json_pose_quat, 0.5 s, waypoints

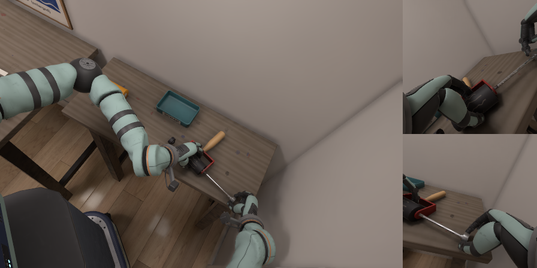R 618 -99 846, -16 47 -87, 94 33 1, 10, tips 13 23 104, 13 54 105, 6 38 53. L 561 64 845, 29 -12 -95, -92 -32 -24, 35, tips 12 -13 105, 18 -60 105, 4 -61 105. Base. Camera 348 -158 1616, 32 34 -89, 89 -44 15
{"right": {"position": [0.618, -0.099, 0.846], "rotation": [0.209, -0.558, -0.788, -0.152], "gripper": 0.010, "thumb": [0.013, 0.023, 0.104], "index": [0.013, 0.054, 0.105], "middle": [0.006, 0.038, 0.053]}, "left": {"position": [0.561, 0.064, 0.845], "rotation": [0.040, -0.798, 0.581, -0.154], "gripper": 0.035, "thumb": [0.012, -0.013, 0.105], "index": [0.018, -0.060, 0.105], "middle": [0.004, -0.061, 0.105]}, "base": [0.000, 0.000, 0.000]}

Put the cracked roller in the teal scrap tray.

{"right": {"gripper": 0.000, "thumb": [0.014, 0.034, 0.102], "index": [0.015, 0.044, 0.102]}, "left": {"position": [0.561, 0.063, 0.871], "gripper": 0.020, "thumb": [0.014, -0.025, 0.104], "index": [0.018, -0.053, 0.104], "middle": [0.004, -0.057, 0.104]}}
